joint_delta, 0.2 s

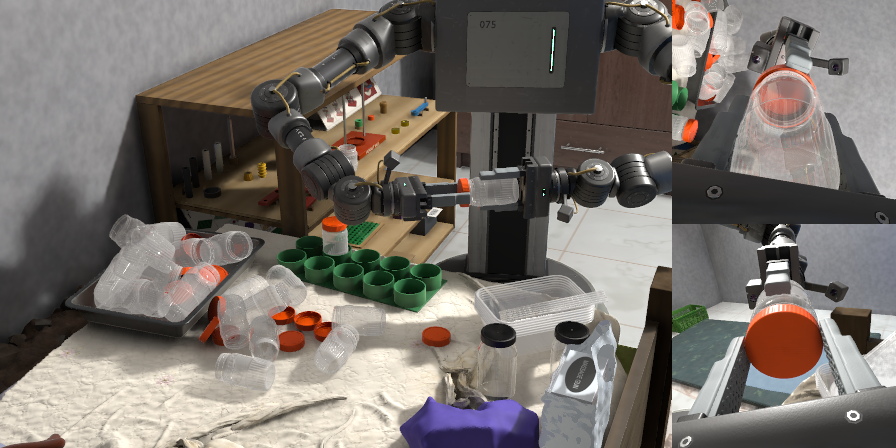R joints 69 42 -92 88 -8 58 -125, 509 -91 266, -26 97 0, 96 26 10, 54. L joints 62 34 -97 112 13 0 153, 495 -45 266, 26 -96 0, 3 1 100, 53. Torso joints 497. Base. Camera 1983 2 923, -88 -20 -44, -20 98 -5

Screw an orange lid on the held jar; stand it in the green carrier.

R472496559498427493738490 L518494469496528499227491 B500500500
